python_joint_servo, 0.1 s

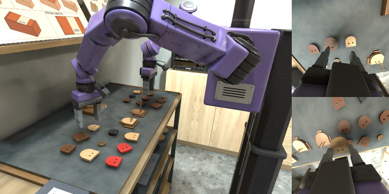R joints 127 30 47 120 -52 -68 95, 406 -113 112, -1 -1 -100, -8 -100 1, 55. L joints 120 35 37 95 -46 -66 35, 530 230 80, 0 -1 -100, -40 -92 1, 66. Torso joints 740. Base. Camera 120 809 443, 29 -89 -36, -95 -32 4
right.servo_j([2.209, 0.530, 0.815, 2.097, -0.904, -1.182, 1.659])
right.gripper.move(0.055)
left.servo_j([2.101, 0.610, 0.650, 1.663, -0.796, -1.160, 0.611])
left.gripper.move(0.066)
torso.move(0.740)
base.move(0.000, 0.000, 0.000)

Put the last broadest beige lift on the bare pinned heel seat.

right.servo_j([2.152, 0.361, 0.921, 1.952, -0.817, -1.211, 1.646])
right.gripper.move(0.052)
left.servo_j([2.070, 0.682, 0.644, 1.627, -0.827, -1.170, 0.479])
